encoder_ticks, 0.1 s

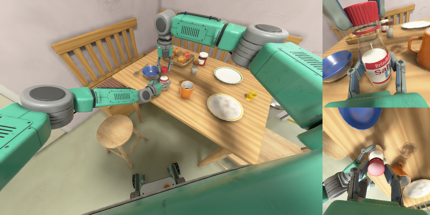R joints 89 19 92 63 -92 -91 -127, 644 -169 150, 1 0 -100, -15 -99 0, 39. L joints 76 -3 63 62 -46 26 142, 650 -176 59, 64 -75 -18, -76 -65 1, 56. Torso joints 265. Base. Head -14 53. Camera 118 -20 514, 58 -14 -80, -24 -97 0
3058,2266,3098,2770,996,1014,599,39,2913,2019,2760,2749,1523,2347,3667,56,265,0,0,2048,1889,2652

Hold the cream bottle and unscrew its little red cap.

3068,2267,3085,2770,1010,1019,434,30,2914,2017,2758,2747,1527,2343,3666,48,265,0,0,2048,1889,2651
